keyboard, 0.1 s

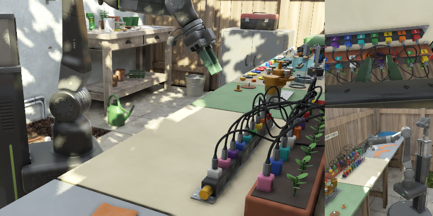R 160 192 1070, 49 83 -26, 48 0 88, 30. Base. Camera 405, 0 28 96, 100 -1 0

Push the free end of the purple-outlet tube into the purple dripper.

> a8 r2 w4 i1
